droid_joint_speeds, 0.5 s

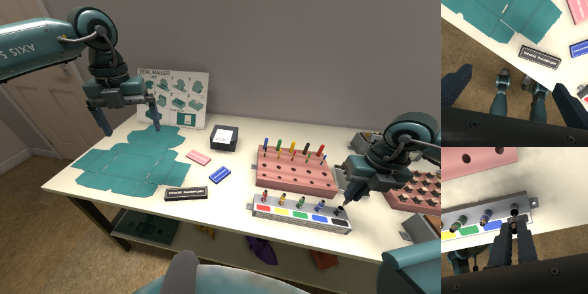R joints 116 99 -116 127 -94 92 -129, 299 -415 131, 0 0 -100, -39 -92 0, 9. L joints 108 30 -92 83 -75 99 -126, 506 139 281, 0 0 -100, 0 -100 0, 110. Torso joints 336. Base. Camera 113 -16 514, 76 -14 -64, -19 -98 0

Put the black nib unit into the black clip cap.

[-0.10, -0.01, -0.08, -0.01, -0.10, -0.16, 0.00, 1.00, 0.00, 0.00, 0.00, 0.00, 0.00, 0.00, 0.00, 0.00, 0.000, 0.000, 0.000, 0.000]
